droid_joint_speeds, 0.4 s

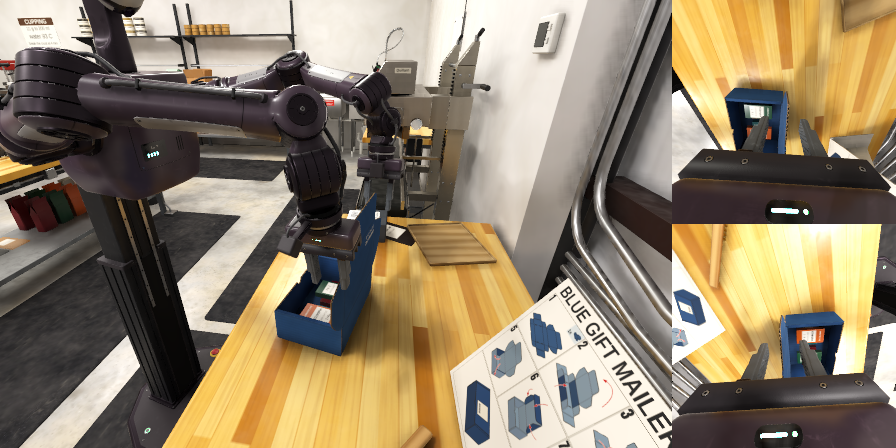R joints 109 21 -119 58 -71 33 39, 642 -168 247, 4 18 -98, -100 0 -4, 44. L joints 109 20 -121 57 -71 35 39, 642 171 246, 3 -18 -98, 100 0 3, 44. Torso joints 847. Base. Camera 817 -598 596, -32 83 -46, 94 35 0

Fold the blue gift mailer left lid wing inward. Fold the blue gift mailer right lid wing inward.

[-0.13, 0.00, 0.02, 0.01, 0.10, -0.09, 0.05, 0.60, -0.12, 0.04, 0.05, 0.07, 0.11, -0.14, 0.07, 0.61, 0.000, 0.000, 0.000, 0.000]
